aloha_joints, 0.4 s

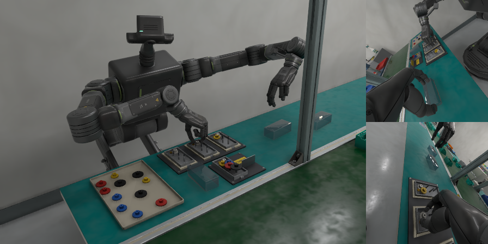R joints 112 31 -86 125 72 -64 42, 433 28 31, -1 0 -100, 53 85 0, 8, tips 15 30 125, 15 62 125, 6 43 73, -10 40 64, -21 39 58. L joints 127 73 -90 86 128 -90 -62, 502 380 121, 0 0 -100, -17 99 0, 59, tips 15 -10 125, 24 -84 125, 6 -84 125, -10 -40 66, -21 -39 60. Torso joints 90. Base. Camera 1400 -604 661, -78 46 -43, 53 84 -7
[2.210, 1.277, -1.575, 1.495, 2.230, -1.579, -1.080, 0.62, 0.015, -0.010, 0.125, 0.024, -0.084, 0.125, 0.006, -0.084, 0.125, -0.010, -0.040, 0.066, -0.021, -0.039, 0.060, 1.955, 0.533, -1.504, 2.182, 1.255, -1.112, 0.726, 0.08, 0.015, 0.030, 0.125, 0.015, 0.062, 0.125, 0.006, 0.043, 0.073, -0.010, 0.040, 0.064, -0.021, 0.039, 0.058, 0.090, 0.000, 0.000, 0.000]

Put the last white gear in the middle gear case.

[2.211, 1.278, -1.575, 1.495, 2.230, -1.579, -1.080, 0.62, 0.015, -0.009, 0.125, 0.024, -0.084, 0.125, 0.006, -0.084, 0.125, -0.010, -0.040, 0.066, -0.021, -0.039, 0.060, 1.975, 0.538, -1.485, 2.184, 1.289, -1.125, 0.720, 0.09, 0.015, 0.030, 0.125, 0.014, 0.065, 0.126, 0.006, 0.044, 0.074, -0.010, 0.040, 0.066, -0.021, 0.039, 0.059, 0.090, 0.000, 0.000, 0.000]
